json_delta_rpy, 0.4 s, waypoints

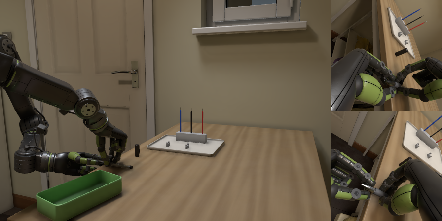R 527 113 14, -1 0 -100, 25 97 0, 5, tips 13 34 124, 22 55 125, 4 55 124, -11 43 56, -22 42 51. L 485 116 6, 99 -17 0, -16 -95 26, 9, tips 15 -31 125, 24 -55 127, 6 -55 126, -10 -40 66, -22 -39 60. Base. Camera 929 -666 317, -27 95 -17, 96 27 -2

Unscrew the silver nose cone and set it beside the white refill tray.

{"right": {"position": {"x": -2.2, "y": -1.7, "z": -10.7}, "rotation": {"roll": -0.2, "pitch": 0.3, "yaw": 0.2}, "grip": 0.00, "thumb": {"thumb_x": 5.6, "thumb_y": 31.5, "thumb_z": -13.9}, "index": {"index_x": -0.9, "index_y": -15.7, "index_z": -6.4}, "middle": {"middle_x": 1.1, "middle_y": -11.1, "middle_z": -5.2}, "ring": {"ring_x": -0.2, "ring_y": 0.2, "ring_z": -0.1}, "little": {"little_x": 0.3, "little_y": 0.0, "little_z": -0.1}}, "left": {"position": {"x": 1.5, "y": -0.2, "z": 0.0}, "rotation": {"roll": -0.1, "pitch": 0.1, "yaw": -0.1}, "grip": 0.00, "thumb": {"thumb_x": 0.0, "thumb_y": -8.2, "thumb_z": -2.1}, "index": {"index_x": -0.7, "index_y": 6.2, "index_z": -2.9}, "middle": {"middle_x": 0.0, "middle_y": 3.5, "middle_z": -1.9}, "ring": {"ring_x": 0.0, "ring_y": 0.0, "ring_z": -2.5}, "little": {"little_x": 1.0, "little_y": 0.0, "little_z": -2.5}}}
